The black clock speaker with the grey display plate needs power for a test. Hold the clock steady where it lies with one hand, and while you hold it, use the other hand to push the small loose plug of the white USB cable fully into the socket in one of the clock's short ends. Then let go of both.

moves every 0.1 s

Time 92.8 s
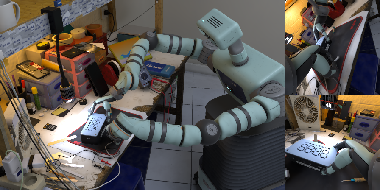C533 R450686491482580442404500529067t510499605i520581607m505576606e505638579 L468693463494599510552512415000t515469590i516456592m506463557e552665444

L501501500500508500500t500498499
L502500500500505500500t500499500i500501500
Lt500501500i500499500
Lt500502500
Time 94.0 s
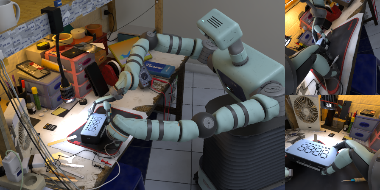C533 R450686491482580442404500529067t510499605i520581607m505576606e505638579 L468694463494599511546513412008t515475590i515446592m505463561e550661449

Lm500500501
hold
hold
hold
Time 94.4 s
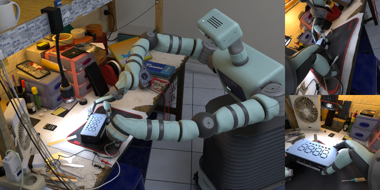C533 R450686491482580442404499529067t510499605i520581607m505576606e505638579 L468694463494599511546513412008t515475590i515445592m505464562e550661449

hold
hold
hold
hold
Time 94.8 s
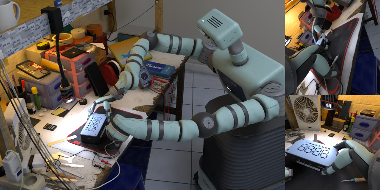C533 R450686491482580442404499529067t510499605i520581607m505576606e505638579 L468694463494599511546513412008t515475590i515445592m505463562e550661449

hold
hold
hold
hold
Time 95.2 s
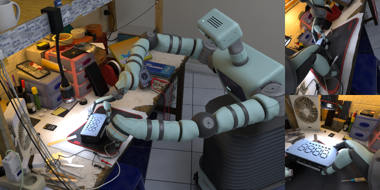C533 R450686491482580442404499529067t510499605i520581607m505576606e505638579 L468694463494599511546513412008t515475590i515445592m505463562e550661449

hold
L504496500498497499500
L507492499496494498500
L510493498497494498500
